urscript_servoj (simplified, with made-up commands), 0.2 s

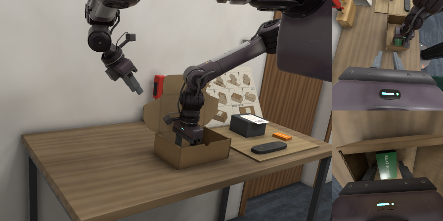R joints 69 -10 -120 47 -56 -3 62, 493 43 20, 7 -2 -100, 100 2 7, 63. L joints 84 48 -98 69 -59 37 28, 576 209 249, -1 -65 -76, -100 0 1, 30. Torso joints 852. Base. Camera -344 747 487, 78 -57 -27, -56 -82 10
right: servoj([1.2061, -0.1733, -2.0925, 0.8177, -0.9848, -0.0513, 1.0798])
right: rq_move(108)
left: servoj([1.4677, 0.8302, -1.7144, 1.2078, -1.0354, 0.6544, 0.4882])
left: rq_move(186)
set_torso([0.852])
set_base([0.000, 0.000, 0.0000])

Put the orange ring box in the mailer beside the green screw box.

right: servoj([1.2067, -0.1722, -2.0918, 0.8202, -0.9855, -0.0525, 1.0808])
set_base([0.000, 0.000, -0.0003])
